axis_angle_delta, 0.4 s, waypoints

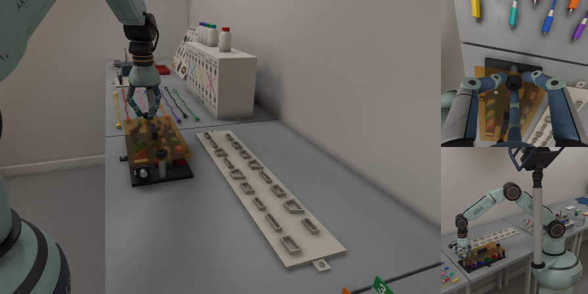R 283 502 83, 0 0 -100, 94 -35 0, 32, tips 0 -23 146, 21 12 147, -22 13 147. Base. Camera 185 -399 393, 32 84 -43, 94 -35 3

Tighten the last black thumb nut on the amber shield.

position: 0.0 0.0 0.0; rotation: 0.00 0.01 1.00 55.3; gripper: 3.4; thumb: 0.0 -0.1 0.0; index: 0.1 0.1 0.0; middle: 0.0 0.0 0.0
